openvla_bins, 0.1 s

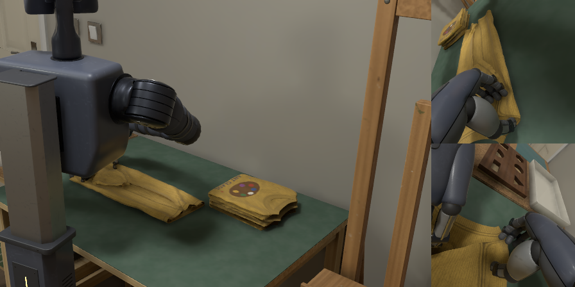R -383 72 2016, -3 92 38, -65 -31 70, 40, tips 14 19 124, 21 74 125, 4 74 125, -12 75 121, -27 77 109. L -476 114 1906, -2 93 38, -87 -20 45, 40, tips 15 -19 124, 21 -74 125, 4 -74 125, -13 -76 122, -27 -77 109. Base. Camera 858, 3 -92 -38

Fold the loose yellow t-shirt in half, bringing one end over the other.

128 128 128 128 128 128 110 128 128 128 128 128 128 128 128 128 128 128 128 128 128 128 128 128 128 128 128 128 111 128 128 128 128 128 128 128 128 128 128 128 128 128 128 128 128 128 128
